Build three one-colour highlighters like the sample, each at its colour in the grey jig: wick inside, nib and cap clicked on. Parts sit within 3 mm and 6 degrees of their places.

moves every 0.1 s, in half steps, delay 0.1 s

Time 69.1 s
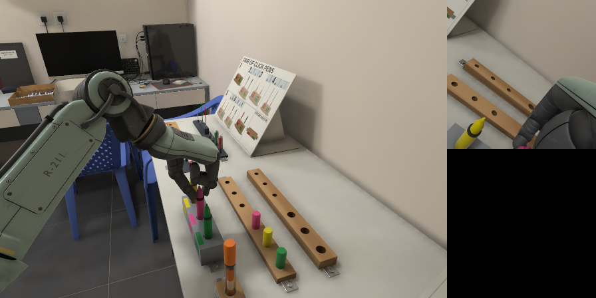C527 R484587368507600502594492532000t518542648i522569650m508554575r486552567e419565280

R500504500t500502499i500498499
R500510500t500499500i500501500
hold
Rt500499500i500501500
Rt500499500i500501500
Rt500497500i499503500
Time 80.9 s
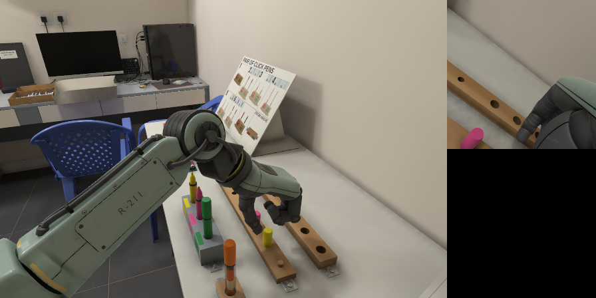C527 R519598354507600502594492532017t519531649i520582650m508553589r487549580e429564280

R500520498t500505500
R500514500t500505500i500495500
R500506500t500505500i501495500
R500502500t500505500i501495500
Rt500505500i501495500
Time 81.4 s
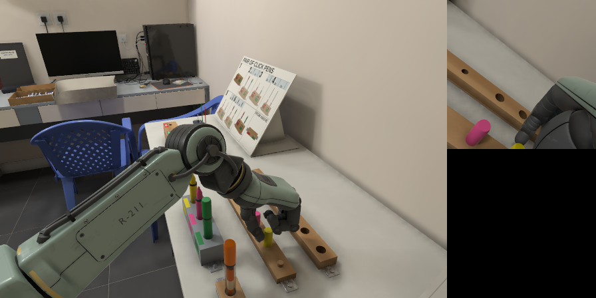C527 R519602354507600502594492532007t519538649i521576650m508553589r487549580e428564279

Rt500501499i500498499
R500498500t501505498i501495498m500500499r500500499
R500488500t501509497i501491497m500500496r500500496
R498474502t501511497i501490497
R486460509m500500496r500500496
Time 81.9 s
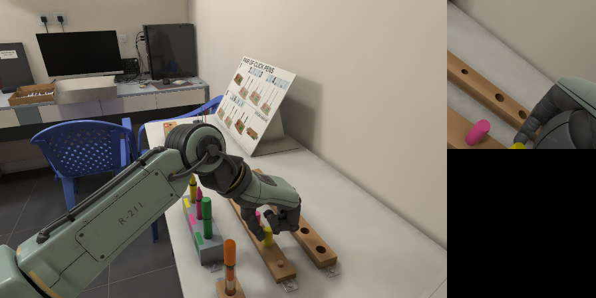C527 R519602354507600502594492532004t520539648i521573650m508553588r487549579e428564279

R473452519m500500496r500500497
R457446530m500500496r500500497
R442446540m500500496r500500497
R436448546m500500496r500501497
R434450546
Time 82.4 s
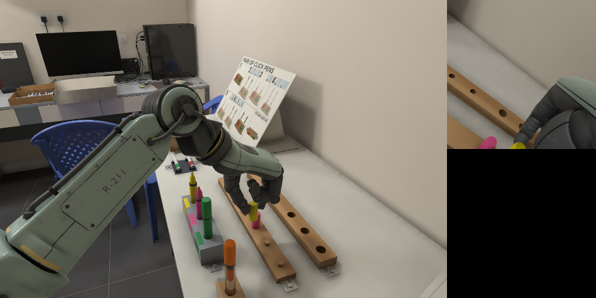C527 R510589361508600503594492532003t520540648i521572650m508553582r487549573e427564283

R432452545m500500497r500501497
R430456547m500500497r500501497
R430460549
R430464549m500501498r500501498
R438474544
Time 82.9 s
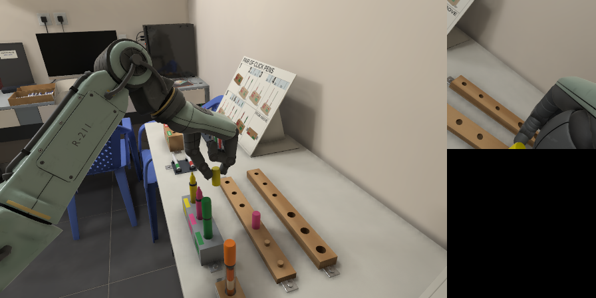C527 R491576373508600503594492532004t520540648i521572650m508553577r487550569e425562291

R451486536
R467502523
R484510511
hold
R500502500
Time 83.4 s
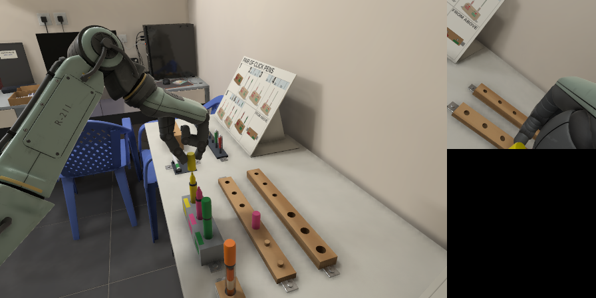C527 R479573382508600502594492532004t520540648i521572650m508554576r487551568e422561296

hold
R500500500
R500502500
R500512500
R500524500
R502530500
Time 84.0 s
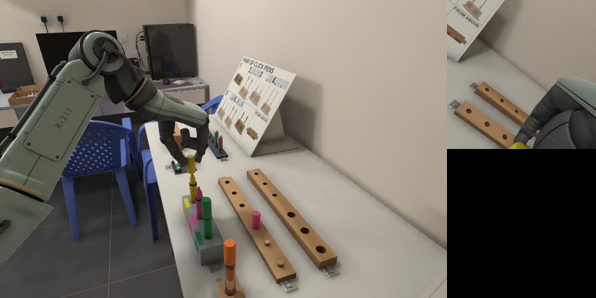C527 R479576382507600502594492532004t520540648i521572650m508554576r487551568e422561295

R500530500
R500524500
R500514498t500507498i501493498r500501500
R500506500t500502499i500498499r500501500
R500504500t500499500i500501500r500499500
